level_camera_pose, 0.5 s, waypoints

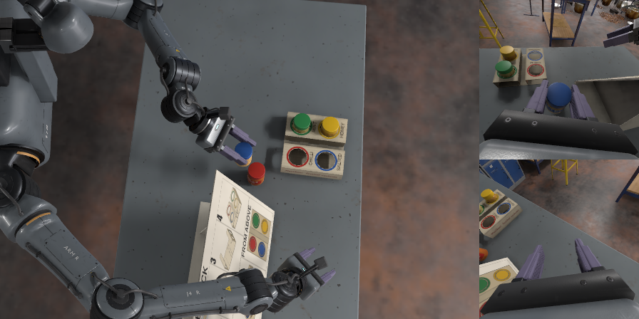R 233 1850 425, 54 71 46, 65 0 -76, 60. L 58 1827 702, 76 55 -34, -41 0 -91, 43. Base. Camera 1965, 2 94 35, 100 -2 0
R558962356554571546565500424060 L514957425576555466459500409043 B500500500

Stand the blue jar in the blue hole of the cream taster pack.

L564958429584554501501500400033
